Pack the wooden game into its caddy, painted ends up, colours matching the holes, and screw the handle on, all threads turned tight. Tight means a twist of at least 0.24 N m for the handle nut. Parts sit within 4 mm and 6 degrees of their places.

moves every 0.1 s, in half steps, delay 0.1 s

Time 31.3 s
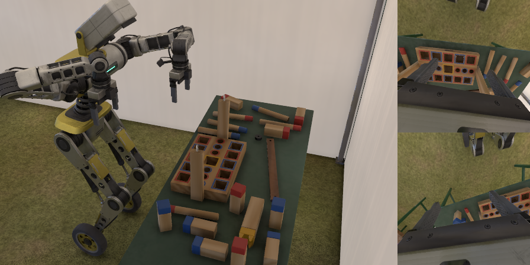C535 R410705569500600499542500591110e343659546 L478714625500600500542500591110e480677695

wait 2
R500500498500502500500
R499498494502506498500
R498496490502512498500
R498496488503516495500e486506501
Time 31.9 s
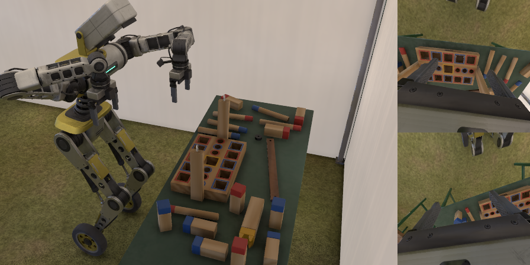C535 R410704568501600500545499589110e342660546 L478714625500600500542500591110e480677695

R497496484503518495500e482508502
R496496480505522495500e482514500
R496496478507526493500e480518500
R493496477507530493500e477522498
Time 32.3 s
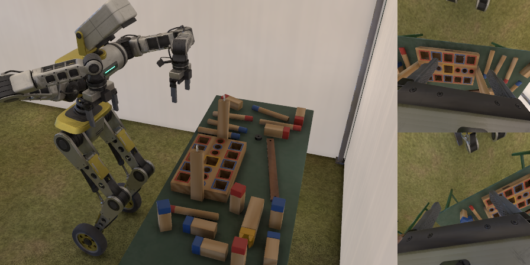C535 R410703564505600503558494581110e338662546 L478715625500600500542500591110e480677695

R493496477509532492500e477524498
R495498475511534492500e477528496
R494500473513536493500e479532496
R495500475515538493500e481534496
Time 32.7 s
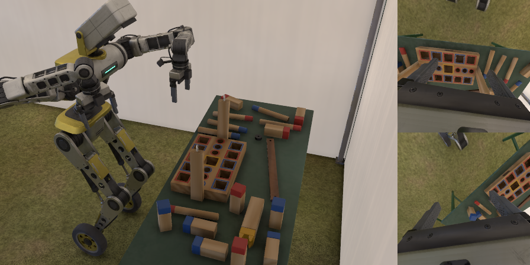C535 R408703558514599509578483560110e332670545 L478714625500600500542500591110e480677695

R499502474515538493500e482538493
R501504475517538493500e486540493
R504508477519538494500
R506510478522538496500
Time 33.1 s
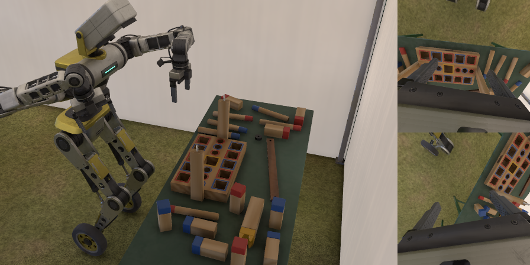C535 R408703553522596516590473535110e329676544 L478714625500600500542500591110e480677695

R509510482522538498500e502544489
R513510485522536500500e509546486
R520512488525534501500e517544484
R525512493523532504500e521538484
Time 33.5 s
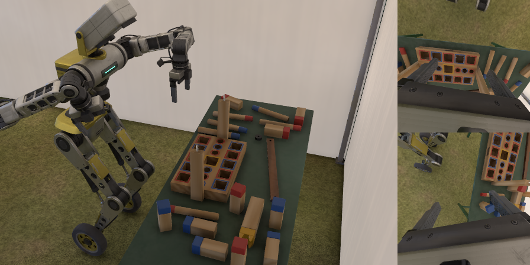C535 R411706549531591527595468499110e331689540 L478714625500600500542500591110e480677695

R528512496521530504500e527534482
R533508500522528506500e534534485
R537506503520526508500e542526484 Le498498500
R542504506518526511500e544516483
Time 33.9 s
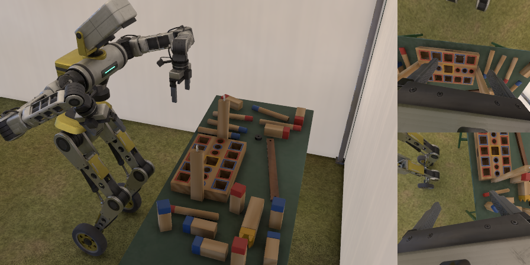C535 R418708549533588535593475474110e338696537 L478714625500600500542500591110e480677695

R545500509517526513500e550508484 Le500500500
R543500512511524514500e548500486
R541494512507524515500e549492488 Le498498500
R541492512505522515500e549484492
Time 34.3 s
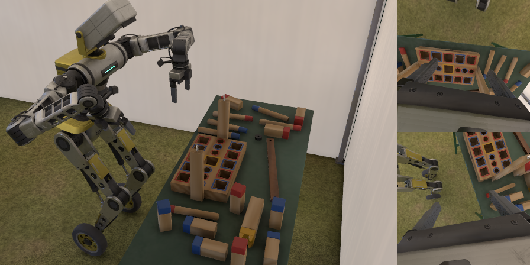C535 R427708551531587537589487457110e346697535 L478714625500600500542500591110e480677695

R541488510503522516500e547478493 Le500504500
R537488511499524516500e546470497
R532484508495526515500e543468500
R530482506493526514500e535464501
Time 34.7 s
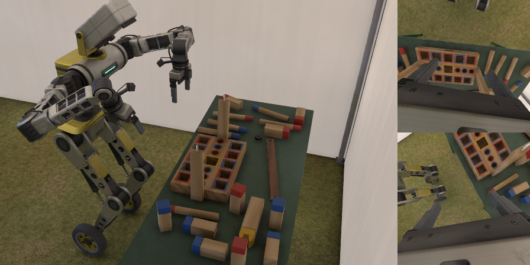C535 R436705553526591532579499439110e359690533 L478715625500600500542500591110e480677695

R527480503492526512500e531458504
R525478501490526512500e528456507
R520476498488526511500e526456509
R515476495487526509500e520458510
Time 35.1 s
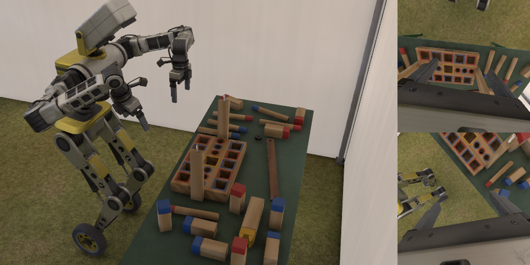C535 R441701554522595522567501426110e365683534 L478715625500600500542500591110e480677695

R513476493487526509500e515458511
R511476492489526506500e513458514
R508474490489524504500e507458515
R504476489488522502500e505464513
